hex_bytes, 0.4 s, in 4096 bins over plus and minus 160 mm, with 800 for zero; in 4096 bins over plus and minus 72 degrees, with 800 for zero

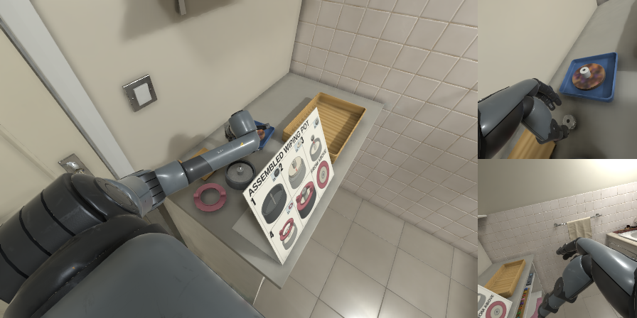R 499 317 85, -24 61 76, 89 -18 42, 96, tips 17 -13 122, 29 106 123, 6 107 125, -18 107 121. L -8 627 621, 1 100 0, 33 0 -95, 42, tips 17 -18 123, 26 -76 124, 6 -76 124, -13 -40 67. Base. Head 38 49. Camera 695, 0 76 65, 100 0 0

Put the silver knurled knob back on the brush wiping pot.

8008008008008008000008008008008008008008008008008008008007FB7FB8608027F37FD918800800800800800800800800800800800800800800800800800
